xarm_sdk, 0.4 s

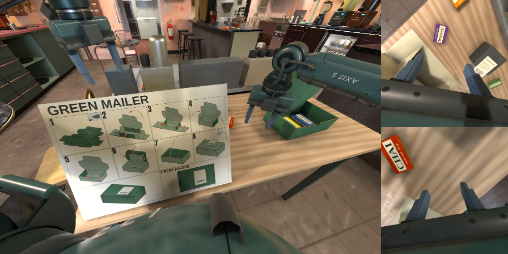R 494 -149 113, 0 2 -100, -26 -97 -2, 59. L 428 330 272, 4 -2 -100, 92 -40 5, 79. Base. Head 11 43. Camera 111 17 409, 72 14 -68, 20 -98 0
right.set_servo_cartesian([493.6, -148.7, 112.8, -179.0, 0.2, -15.0])
right.set_gripper_position(455)
left.set_servo_cartesian([427.9, 330.1, 272.0, 177.2, 0.2, 66.6])
left.set_gripper_position(610)
base.move(0.0, 0.0, 0.0)
head.move(11.4, 43.0)

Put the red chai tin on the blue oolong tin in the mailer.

right.set_servo_cartesian([563.1, -92.4, 80.6, -179.0, 0.2, -12.3])
right.set_gripper_position(604)
left.set_servo_cartesian([427.3, 335.7, 177.1, 180.4, 0.1, 65.6])
base.move(-0.1, 0.0, 0.0)
